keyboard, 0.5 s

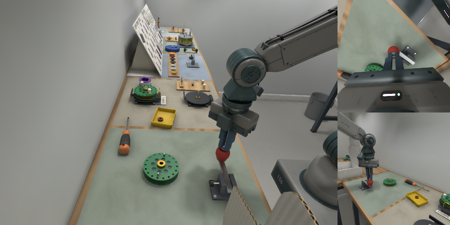R 177 387 441, 0 100 0, 69 0 -72, 8. Camera 1348, 3 55 84, 100 -6 0

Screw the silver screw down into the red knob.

> d1 i1 e59 x3
